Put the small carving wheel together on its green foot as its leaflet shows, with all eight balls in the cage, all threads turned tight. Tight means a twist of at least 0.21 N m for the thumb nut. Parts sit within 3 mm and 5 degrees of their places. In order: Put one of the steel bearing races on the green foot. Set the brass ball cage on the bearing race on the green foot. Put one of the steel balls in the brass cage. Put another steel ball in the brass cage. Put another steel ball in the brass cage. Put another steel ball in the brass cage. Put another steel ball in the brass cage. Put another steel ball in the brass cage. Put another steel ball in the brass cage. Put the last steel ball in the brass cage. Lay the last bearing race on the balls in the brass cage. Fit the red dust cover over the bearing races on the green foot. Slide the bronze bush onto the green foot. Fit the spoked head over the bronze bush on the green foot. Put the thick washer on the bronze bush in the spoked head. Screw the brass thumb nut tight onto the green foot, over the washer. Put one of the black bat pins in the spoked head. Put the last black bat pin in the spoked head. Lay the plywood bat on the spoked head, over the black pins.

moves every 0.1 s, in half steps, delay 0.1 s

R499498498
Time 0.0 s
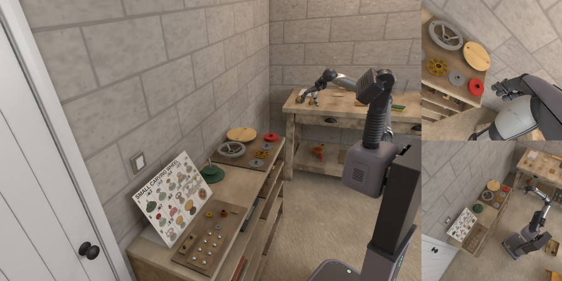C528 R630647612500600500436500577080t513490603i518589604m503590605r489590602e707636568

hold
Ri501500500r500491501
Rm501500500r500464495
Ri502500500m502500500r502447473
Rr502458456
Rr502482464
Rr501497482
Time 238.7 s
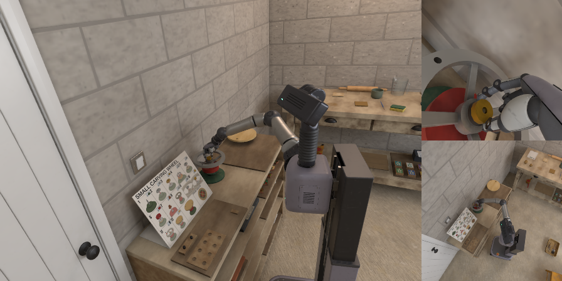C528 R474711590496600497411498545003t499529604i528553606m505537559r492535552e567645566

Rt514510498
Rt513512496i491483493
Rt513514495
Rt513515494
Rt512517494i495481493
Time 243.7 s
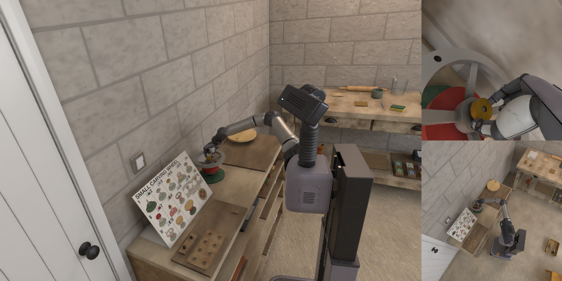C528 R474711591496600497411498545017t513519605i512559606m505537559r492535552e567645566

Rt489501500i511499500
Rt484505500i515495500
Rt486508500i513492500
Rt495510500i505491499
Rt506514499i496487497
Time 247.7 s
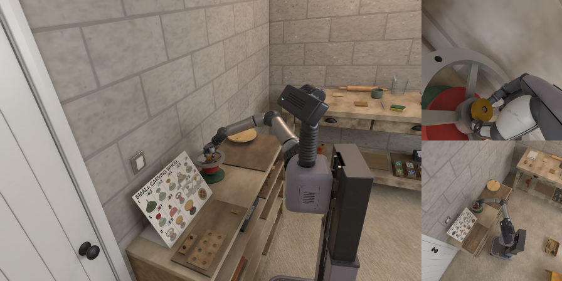C528 R474711590496600497411498545019t514517604i512561605m505537559r492535552e567645566

Rt483507500i515494500
Rt487509500i511492500
Rt497510500i503490499
Rt508514499i495485497
Rt514517498i491482495
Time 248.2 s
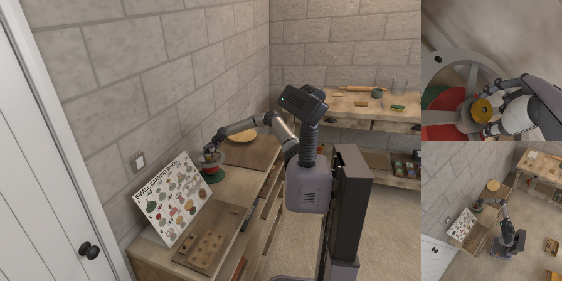C528 R474711590496600497411498545007t497526605i528554606m505537559r492535552e567645566

Rt515510499i491485495
Ri491485495
Rt514510498i491485494
Rt514511496i491484493
Rt514513495i491484493
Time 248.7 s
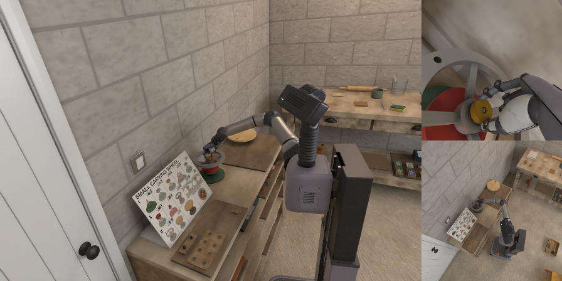C528 R474711591496600497411498545007t503526605i526554606m505537559r492535552e567645566

Rt514514494i492483493
Rt513517494i494482493
Ri495481494
hold
Rt503499499i497500499
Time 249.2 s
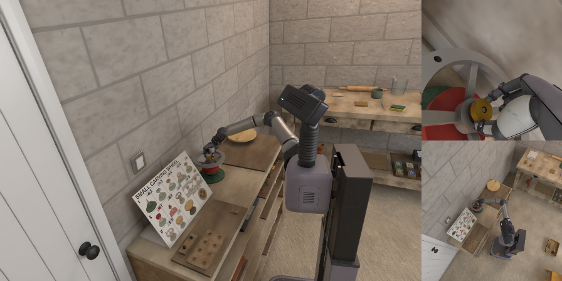C528 R474711591496600497411498545014t513521605i513557606m505537559r492535552e567645566

Rt501497499i500503500
Rt500496499i500504499
Rt496497500i503503500
Rt489500500i509500500
Rt484504500i514495500
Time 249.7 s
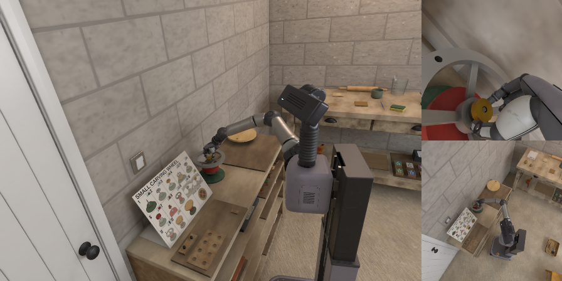C528 R474711590496600497411498545020t514517604i513561605m505537559r492535552e567645566

Rt485508500i514493500
Rt493509500i507491500
Rt504513500i498488498
Rt512516498i491483495
Rt513516497i489481493
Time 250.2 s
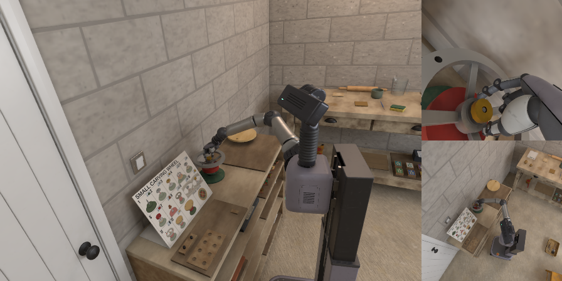C528 R474711590496600497411498545005t499527605i528553606m505537559r492535552e567645566

Rt514510499i491485495
Rt514510498i491485494
Rt514511497
Rt514513496i491484493
Rt514514495
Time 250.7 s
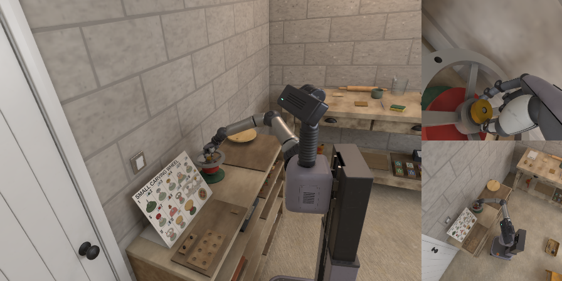C528 R474711590496600497411498545008t502525605i524555606m505537559r492535552e567645566

Rt514516494i493482493
hold
Rt511519494
Rt510520494i499481494
Rt505498500i497502500
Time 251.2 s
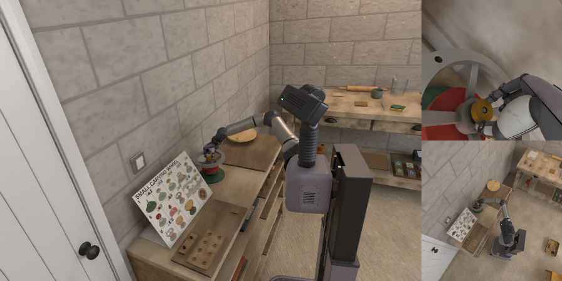C528 R474711590496600497411498545014t509521605i515557606m505537559r492535552e567645566

Rt505495500i498505500
Rt502496500i500504500
Rt494498500i506501500
Rt487502500i513497500
Rt484507500i515493500
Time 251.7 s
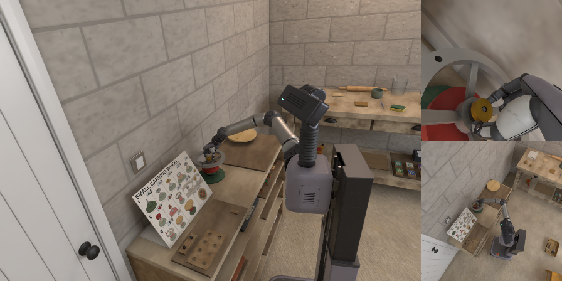C528 R474711590496600497411498545020t512516605i514561606m505537559r492535552e567645566

Rt489509499i510492499
Rt499511499i501489498
Rt509515498i493485496
Rt513516497i490481494
Rt514510499i491485495
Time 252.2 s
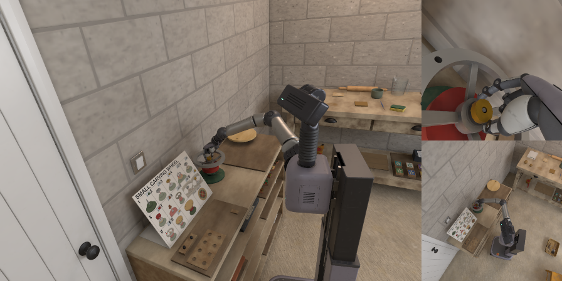C528 R474711590496600497411498545004t499528604i528553605m505537559r492535552e567645566

hold
Rt513510498i490485494
Rt514511496
Rt515512496i491484493
Rt516514495
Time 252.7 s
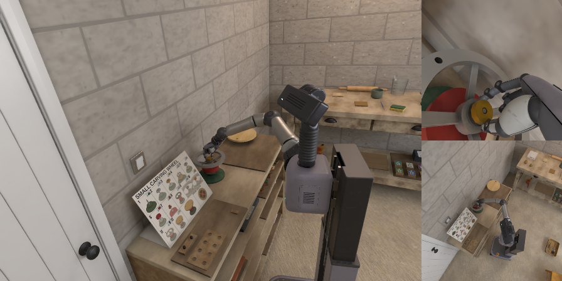C528 R474711590496600497411498545007t501526604i523554606m505537559r492535552e567645566

Rt516515495
R504498500i496482494
hold
Rt511514496i498484495
Rt511504499i499493498
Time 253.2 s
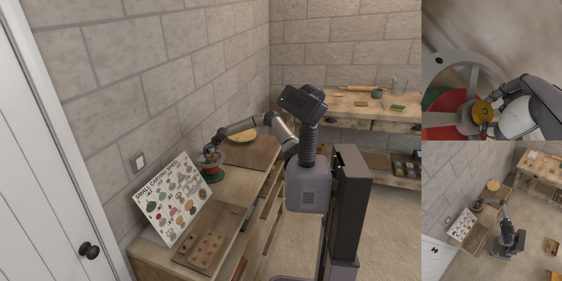C528 R474711591496600497411498545010t505524603i513556606m505537559r492535552e567645566

Rt508493501i499504500
R499496492500500500500t507492501i499505500
Rt504494501
Rt500497500i500502500
Ri501501500
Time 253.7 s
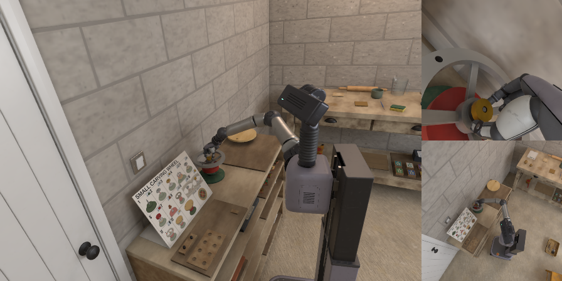C528 R474711590496600497411498545020t514517604i512561606m505537559r492535552e567645566

Rt499500500i500501500
R501498497m500500501
Ri500500499m500500502r500499503
hold
Rt500505500i501493500m500499503r500499503
R500498496500504500500i500496500
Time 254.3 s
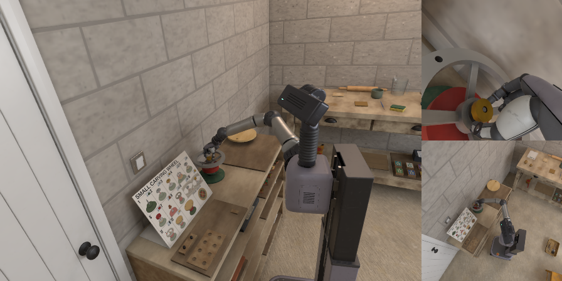C528 R474711590496600497411498545020t513516604i512561605m505537560r492534554e567645566

R499498494500506500500i500495500
Rt500504499i501494498
Rt501514496i502484495m500500498r500500498
R500498496500502500500t503524492i504475491m500500497
R502498495500504500500t504529489i505470488r500500497
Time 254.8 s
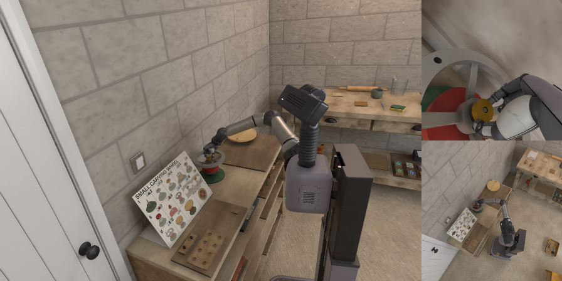C528 R474711590496600497412498548013t511521604i512558605m506536561r492534554e566644566

R502496495500512500500m500500497
R500496496500520500500r500500498
R499496494499526498500i505471487m500500497r500500498
R499496494497530499500t506527489r500500498
R499496494497530499500
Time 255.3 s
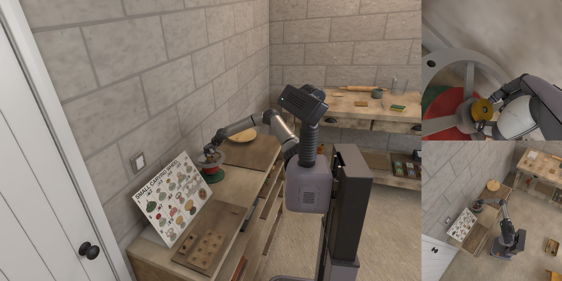C528 R474711590496600497420499560012t508522603i513557605m506536556r492534551e564641564

R500496496500530500500t509528489m500500497r500500498
R502496495500530500500
R502496495500528500500t512528489i505472488r500501498
R502496495499524498500
R500496496499518498500t514528489m500501499r500501499
